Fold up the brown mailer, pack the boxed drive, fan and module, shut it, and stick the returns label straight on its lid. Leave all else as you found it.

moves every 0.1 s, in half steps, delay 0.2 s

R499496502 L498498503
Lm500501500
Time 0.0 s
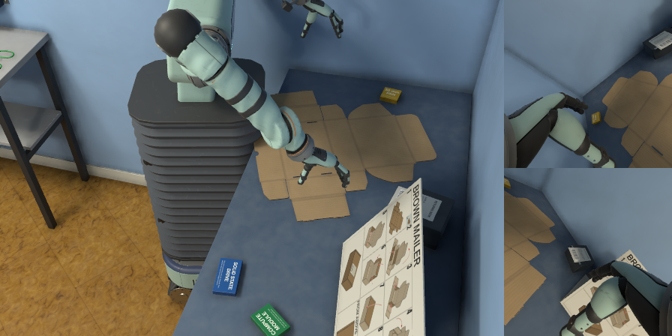C545 R529745482500600500600500496081t513490603i518589604m503590605e457648492 L539721601500600500400500504081t513510603i518411604m503411605e507628658

Li498500500m500516499
Li497500500m500537488
Li496500500m501548468
Li497500500m502537463
Li498500500m502518471
Lm501505487
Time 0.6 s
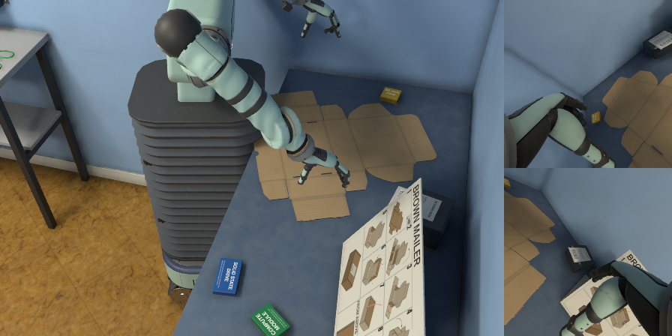C545 R529745482500600500600500496081t513490603i518589604m503590605e457648492 L539721601500600500400500504066t513510603i515411604m504454586e507628658

Lm500502494
Lm500500496
Rm500499500
Ri498500500m500484499
Ri496500500m500463488
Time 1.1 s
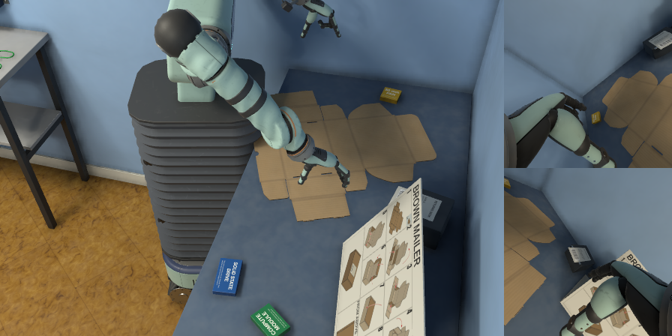C545 R529745482500600500600500496081t513490603i518589604m503590605e457648492 L539721601500600500400500504061t513511603i513411604m505464564e507628658

Ri496500500m501452468
Ri497500500m502462463
Rm502482471
hold
Rm500498494
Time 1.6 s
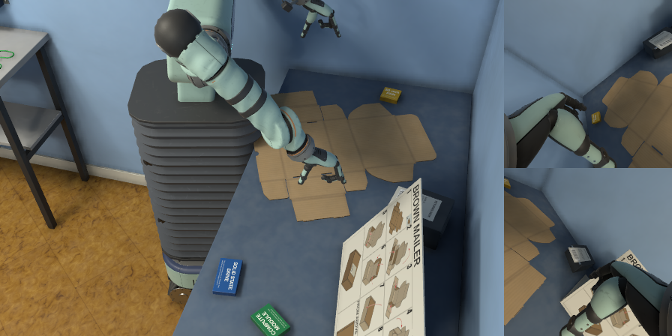C545 R529745482500600500600500496061t513490603i514589604m505539574e457648492 L539721601500600500400500504061t513511603i513411604m505463563e507628658

Rm500500496
B498498500
B492491501
L496496499 B485483501
B478475501
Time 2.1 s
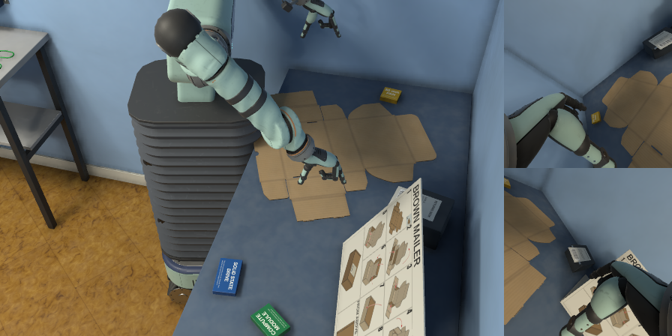C545 R529745481500600500600500496061t513489603i513589604m505537563e456648491 L538721600500600500400500504061t513511603i513411604m505463563e507628658

B471467502
B466461503
B462457503
B459454503
B458453503
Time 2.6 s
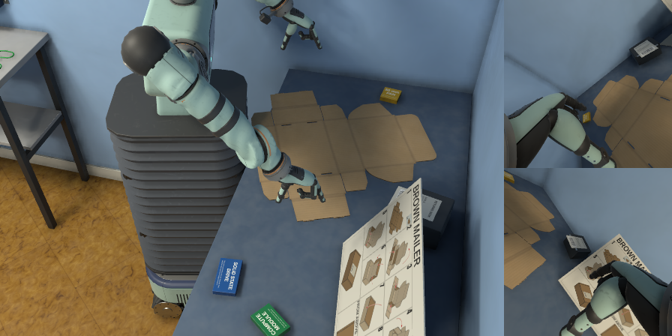C545 R516744468500600500600500496061t513489603i513589604m505537563e443648477 L524721586500600500400500504061t513511603i513411604m505463563e492628643

B458453503
B459454503
B462457503
B466461502
R501496506 B471467502
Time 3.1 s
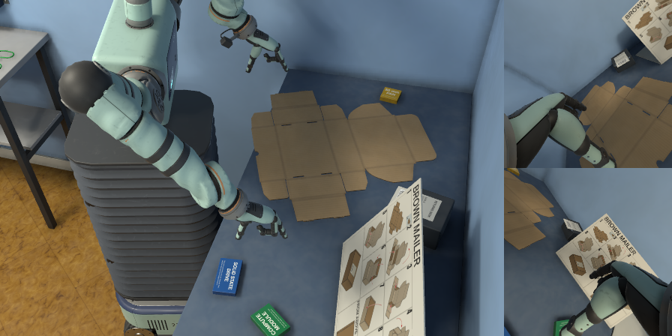C545 R491745440500600500600500498061t513489603i513589604m505537563e421648452 L498720559500600500400500502061t513511603i513411604m505463563e468628619

B477475502
B484483501
B492491500
hold
hold
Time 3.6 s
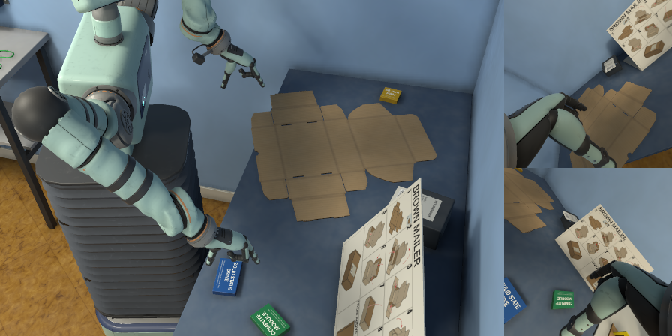C545 R478745426500600500600500498061t513489603i513589604m505537563e406648436 L484720545500600501400500502061t513511603i513411604m505463563e452628603

hold
hold
hold
hold
hold
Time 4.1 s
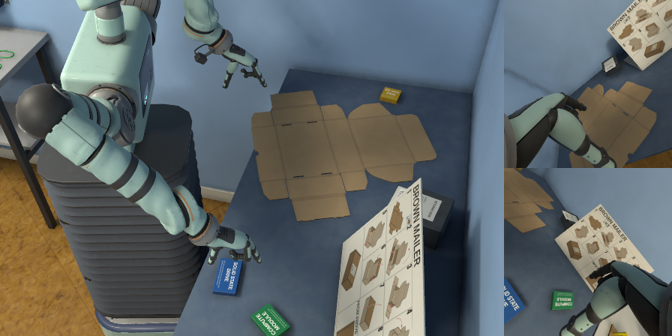C545 R479745427500600500600500498061t513489603i513589604m505537563e406648435 L485721546500600500400500502061t513511603i513411604m505463563e452628602

hold
hold
hold
L496498499
L488504496496498505500
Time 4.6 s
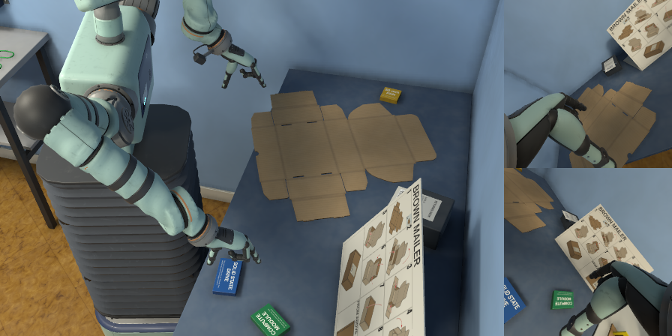C545 R479745427500600500600500498061t513489603i513589604m505537563e406648435 L485721546500600500400500502061t513511603i513411604m505463563e452628602

L479514492491494516500
L469522484482490527500e530520507
L456530475477486538500e539526512
L442530464470482547500e551538516
L429526454464474558500e560548523
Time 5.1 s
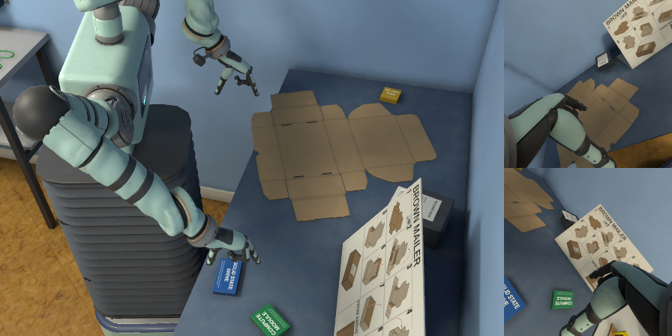C545 R479745427500600500600500498061t513489603i513589604m505537563e406648435 L479725542485598490401485496061t513511603i513411604m505463563e455630603

L422514447460468570500e567560528
L421496438456460579500e570572533
L426474435453452590500e570586540
L442448431453446600500e568600546
L470424433452440607500e563616550
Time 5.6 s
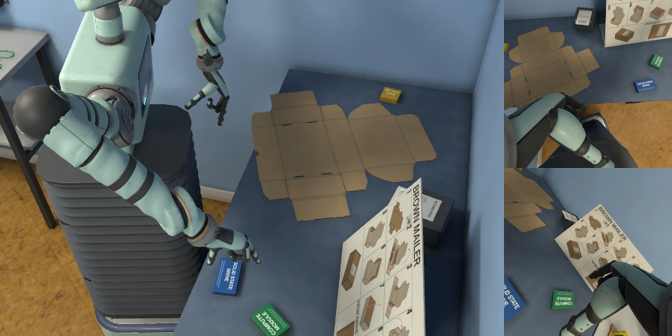C545 R479745427500600500600500498061t513489603i513589604m505537563e406648435 L458728525442562447434426486061t513511603i513411604m505463563e471644609

L507404440452432614500e554628558
L552390457450428620500e540638563
L604390481449422622500e524642568
L656410512450416623500e507646570
L690448550456414622500
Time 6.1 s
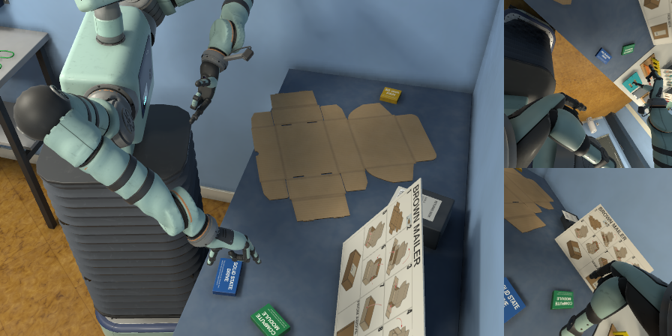C545 R479745427500600500600500498061t513489603i513589604m505537563e405648435 L461701507476472407535408519061t513511603i513411604m505463563e486674623

L704500588466412619500
L699554622473412620500e456632569
L672606647480416617500e441628566
L630646663488424616500e429614562
L583668670493432612500e420598557
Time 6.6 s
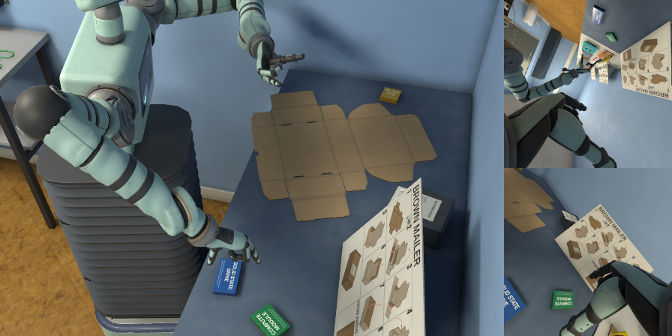C545 R479745427500600500600500498061t513489603i513589604m505537563e405648435 L512697525576475440557481580061t513511603i513411604m505463563e482709642

L534674665495440606500e416584552
L492668654497450600500e415568546
L457652638499458594500e416554539
L434628621501466586500e419540534
L420606603498474576500e426528529
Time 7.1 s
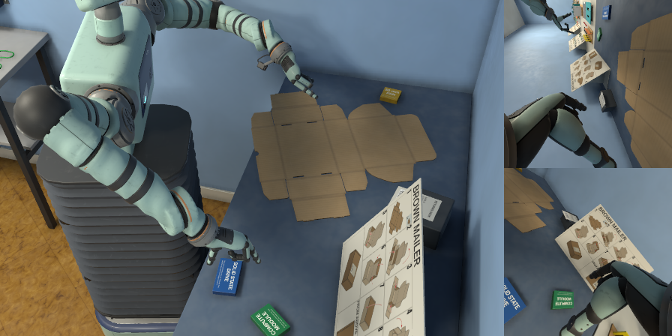C545 R479745427500600500600500498061t513489603i513589604m505537563e405648435 L530749575571570494491518598061t513511603i513411604m505463563e460734658

L417584588498480566500e432520527
L422560571498484556500e444512521
L432544554498490546500e454508515
L444530541499494534500e464504511
L458518529499494524500e476502509
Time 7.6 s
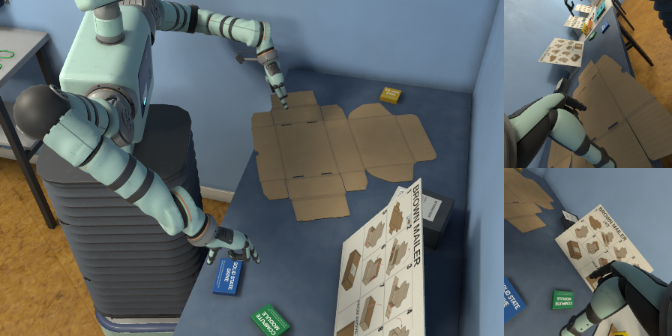C545 R479745427500600500600500498061t513489603i513589604m505537563e405648435 L507775600516599501463505593061t513511603i513411604m505463563e439741667

L475508516499496514500e488500506
Le497498500
hold
hold
L497498500
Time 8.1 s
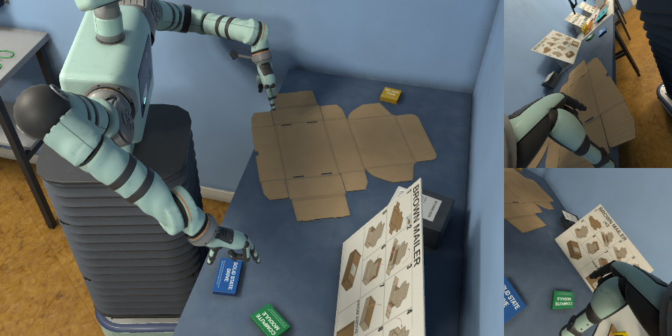C545 R479744427500600500600500498061t513489603i513589604m505537563e406648435 L499779605500600500460500592061t513511603i513411604m505463563e433742669

hold
R503498502500498497500
R514502505499496494500
R531506508500492487500
R549510514497488480500
R564516518495488476500e520554457
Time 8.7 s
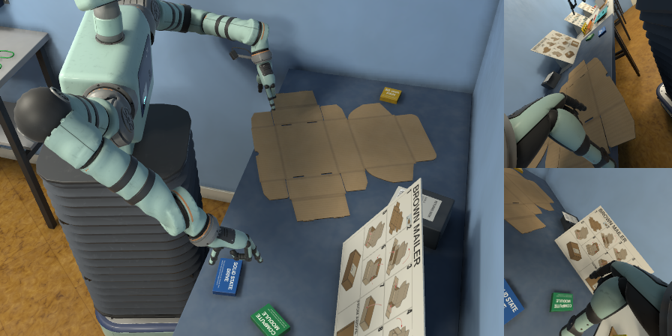C545 R480745427502600500600498500061t513489603i513589604m505537563e406649433 L499779605500600500460500592061t513511603i513411604m505463563e433742669

R575522524493488472500e524574448
R581526528489490472500e529590444
R585530534486494475500e537604448
R580542540486496482500
R576550549484496491500
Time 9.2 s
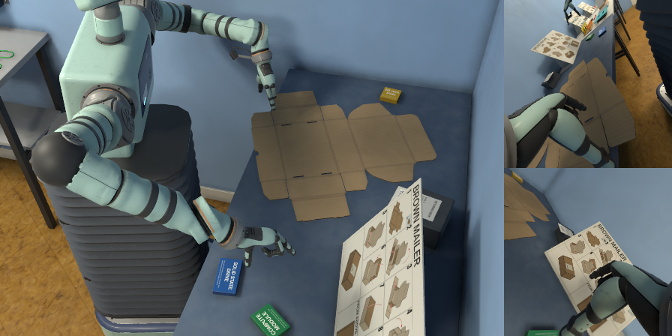C545 R497750432521598497597479511061t513489603i513589604m505537563e412666421 L499779605500600500460500592061t513511603i513411604m505463563e433742669

R564560565482492504500
R546568585482486517500e564640498
R530570607485476526500e564644515
R511568626490464533500e566634535
R496556642495450536500e567622550
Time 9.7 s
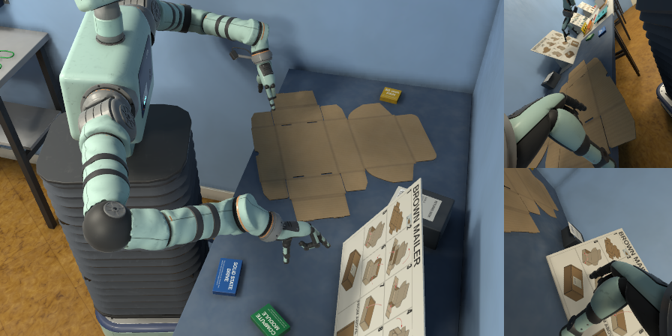C545 R518765446528595485595475521061t513489603i513589604m505537563e427702414 L499779605500600500460500592061t513511603i513411604m505463563e433742669

R482540651499438534500e562610561
R473522652504430528500e557596568
R466508645509428522500e549580572
R463494630512430514500e540566570
R464486608514436508500e532552564
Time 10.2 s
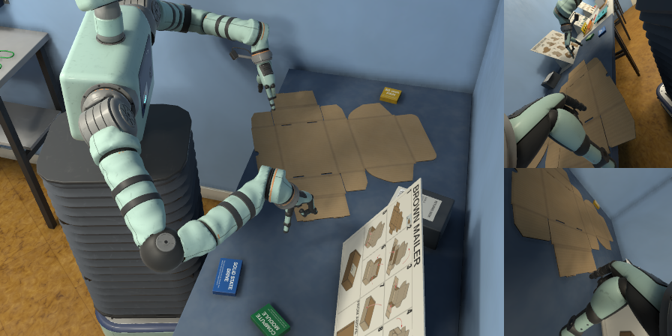C545 R517781483504599485578506562061t513489603i513589604m505537563e445734428 L499779605500600500460500592061t513511603i513411604m505463563e433742669

R470484587515448504500e525540554
R476484562512462501500e517526540
R485488536507476500500e511516526
R492494514504490501500
R496496502
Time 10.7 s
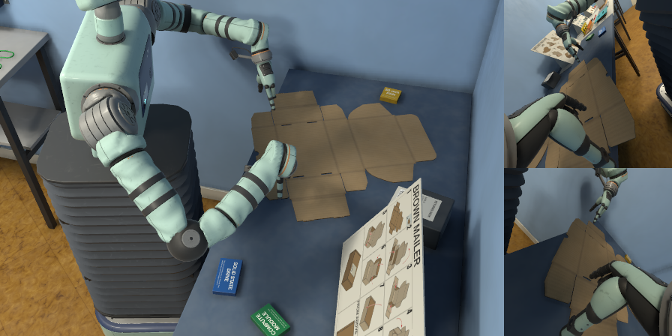C545 R508779516500600498526502596061t513489603i513589604m505537563e453747444 L499779605500600500460500592061t513511603i513411604m505463563e433742669

hold
hold
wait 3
R497496498
hold
hold
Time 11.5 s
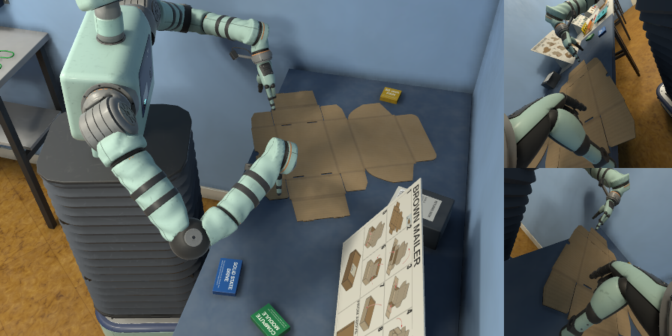C545 R507779518500600500522500598061t513489603i513589604m505537563e453748445 L499779605500600500460500592061t513511603i513411604m505463563e433742669

R500522497t500501500i500499500 L497522500t500499500i500501500
R498550496t500506501i499494501 L499548502t500494501i500506501
R498558496t500510499i499489497 L498558503t500490499i499511497
R498552496t500512494i500485489 L498554503t500488494i499514490
R497530498t500513488i500487487 L497530500t500487488i500513487
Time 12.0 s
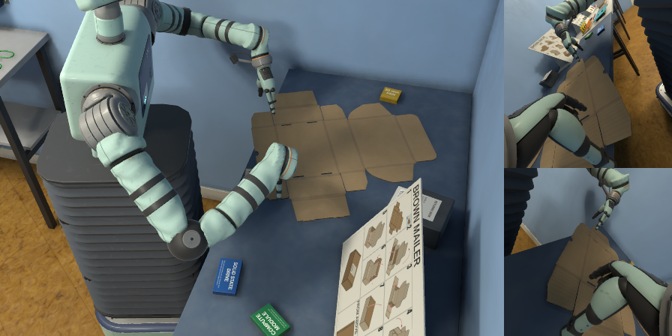C545 R507784517499600500522500598058t513491604i513587604m505537563e451751446 L499784605500600500460500592058t513509604i513413604m505463563e431745667

R498508499t500511488i501490490 L497506500t500489488i501510490
Rt500510491i500497495 Lt500490491i500503495
Rt500504496i500497499 Lt500496496i500503498
Rt500503498 Lt500497498i500502499
Rt500503500i500498500 Lt500497499m500500499
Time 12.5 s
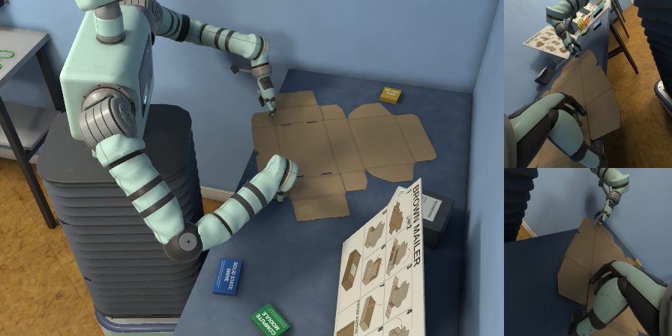C545 R507792517499600500522500598030t513510592i513568592m505537563e449754448 L499792606500600500460500592031t513490592i513432592m505463563e429748665

Rt500505499i500496499m500500498 L498496499t500495499i500504499m500500498
Rt500501500i500499500m500500499 L497494498t500499500i500501500m500500499
Rt500499500 Lm500500501
Rm500500501 Lm500500501
Ri500501500
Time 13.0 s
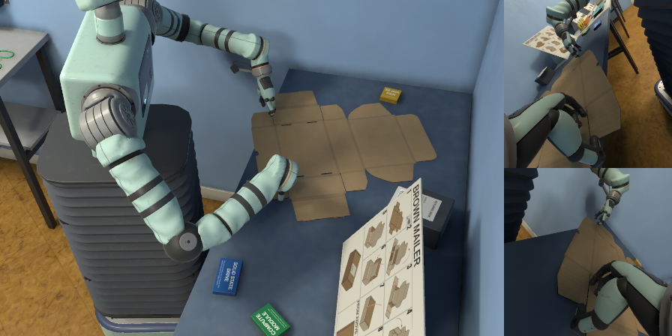C545 R507792517500600500522500598023t513515590i513565591m505537562e449754448 L499792606500600500460500592024t513485590i513435591m505463561e429748665

Lt500501500
Li504506503
hold
Li504511496
Li503512495
Li502511494
Li501510494
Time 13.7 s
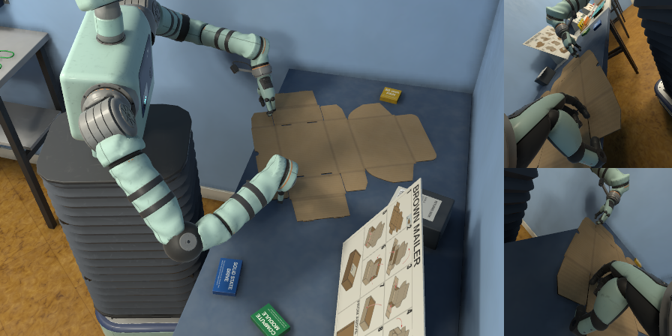C545 R507792517500600500522500598025t513513591i513566592m505537562e449754448 L499792606500600500460500592021t513487590i518443591m505463562e429748665

Li499509493
Li499509492
Li499508492
Li500507492
Li499506491
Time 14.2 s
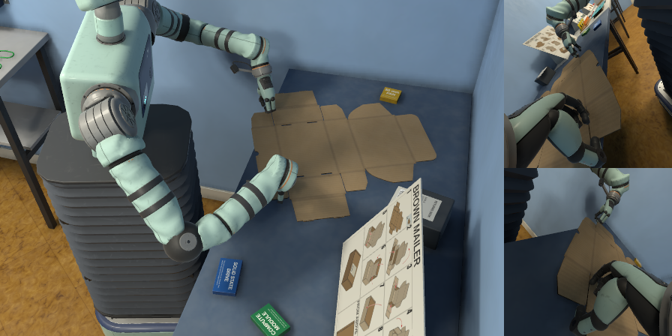C545 R507792517500600500522500598025t513513591i513566592m505537562e449754448 L499792606500600500460500592014t513487590i518458581m505463562e429748665

Li499506492
Li499505493
Ri504494503 Li499505494
Li499505494
Ri504489496
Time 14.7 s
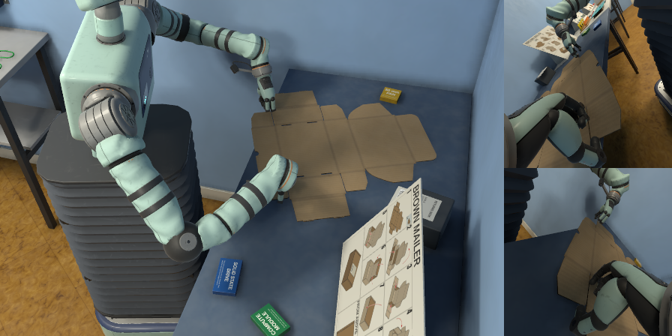C545 R507792517500600500522500598025t513513591i513566592m505537562e449754448 L499792606500600500460500592009t513487590i517468569m505463562e429748665

Ri503488495
Ri502489495
Ri500490494
Ri499490493
Ri499491493
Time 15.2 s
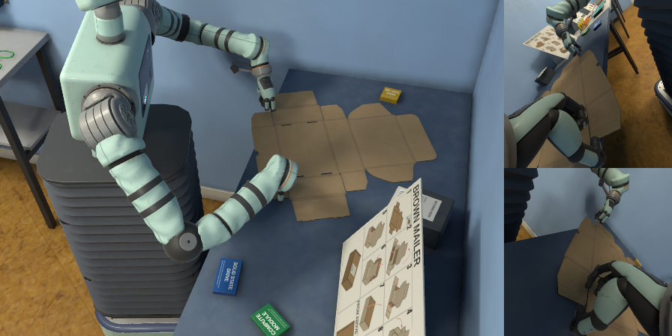C545 R507792517500600500522500598018t513513591i519550589m505537562e449754448 L499792606500600500460500592007t513487590i516472564m505463562e429748665

Ri499492492
Ri499493492
Ri499493491
Ri499494491
Ri500495492
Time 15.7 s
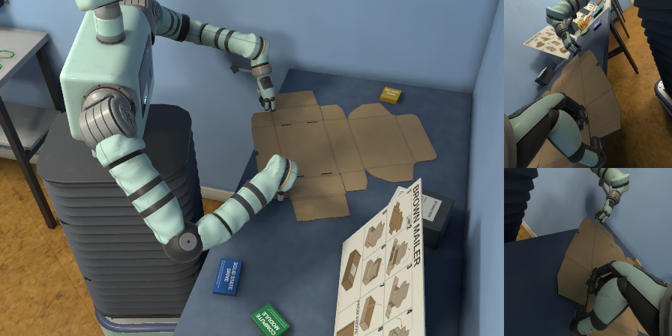C545 R507792517500600500522500598012t513513591i518538578m505537562e449754448 L499792606500600500460500592007t513487590i516472564m505463562e429748665

R499504502i500495493 L498504499
R501518506501498498500i500495494 L500518497
R502524507 L500524497
R500518503 L498518499e497516488
R497510500 L498510499e497512490
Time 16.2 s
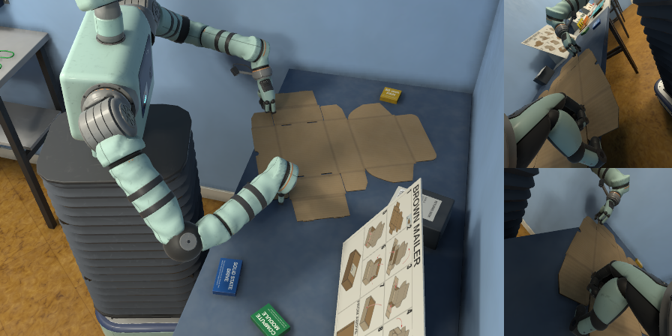C545 R508795518500600500521500598007t513513591i517529565m505537562e449755449 L499795605500600500460500592007t513487590i516472564m505463562e429749664

hold
hold
L500498500
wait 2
R497498500 L497492498
R496494502 L497488498
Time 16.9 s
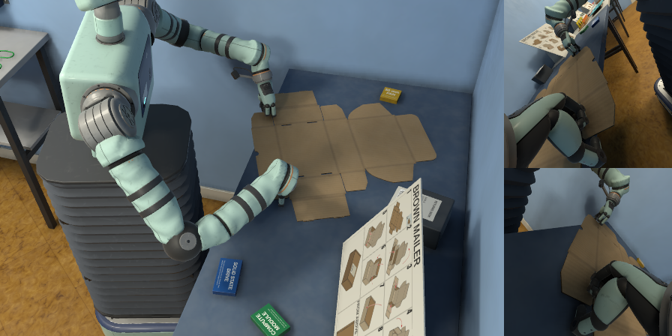C545 R508797518500600500521500598006t512513590i517528564m505537562e448756450 L499797605500600500460500592007t513487590i516472564m505463562e429751663

R496496505500500500500 L496492495
R497498508 L497496490
R497498510 L498498489
R494500508 L500498487
R480500490500506500500 L501498478500506500500
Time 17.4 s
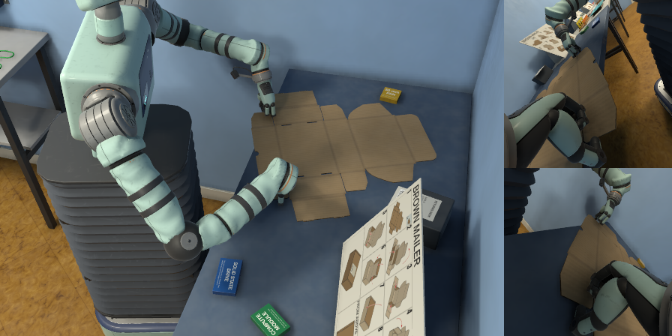C545 R507796519500600500521500598007t513513590i517528564m505537562e449756450 L499796604500600500460500592007t513487590i516472564m505463562e429751663

R465500476502512501500e458510479 L502498471500512500500
R474500481502510501500
R489500494 L499498494
L501498496
R498496503 L499496492
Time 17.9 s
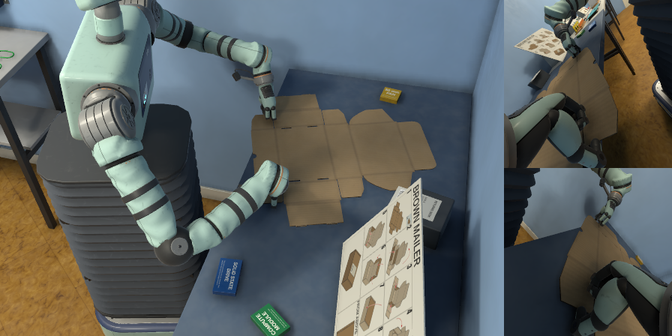C545 R503796517500600500526500596008t511512591i517528564m505537562e443757447 L499796600500600500465500594009t513489591i516472564m505463562e432752661

R496482505 L498480489
R497464508 L498464489
R497456510 L499458484
R498458516 L497458480
R498460523 L498460476
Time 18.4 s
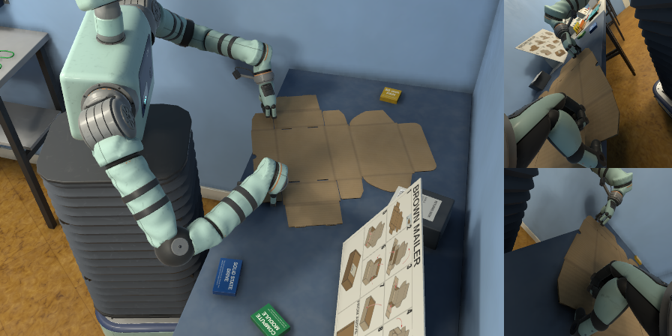C545 R503793517500600500527501596009t511510592i517528564m505537562e444755446 L499792599500600501465500594010t512490592i516472564m505463562e433750662

R496462529 L500464470
R496470535 L501470466e524504488
R497476538 L500476463e523508482
R497482540 L500484460
R498488543 L500490457
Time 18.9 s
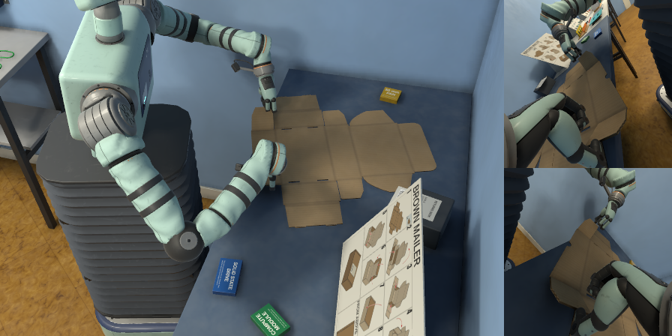C545 R502782523500600499527501596009t511511591i517528564m505537562e451752447 L500782593500600501465499594009t512489591i516472564m505463562e439747662

R496496545 L500498457497502500500
R496504545503500500500e508518533 L501504458
R499512542511500496500 L504512458490500497500
R500522540519500494500 L503522460482498494500
R498532536522500494500 L502526461476500492500
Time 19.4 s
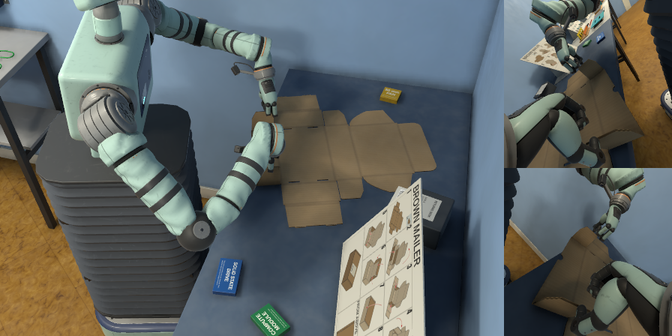C545 R502778534500600500527500596006t512514590i517528564m505537562e457752454 L500778582500600501466500594006t512486590i516472564m505463562e446749657

R496530535523502492500 L499528464479500492500
R494534531 L497534468
R494534528501500498500 L496536472
R497522518 L499522482e497516478
R499506504 Le498508489
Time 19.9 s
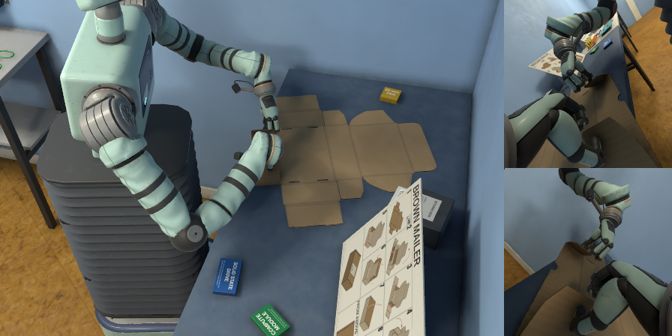C545 R502787545504599516527484595007t513513590i517528564m505537562e449762461 L501787571505599485466516593007t513487590i516472564m505463562e441759649

L498498499
hold
R498492496497500500500 L498492503502500501500
R500464480488500503500 L498464519514500505500
R502434461478500506500 L498434539524500508500
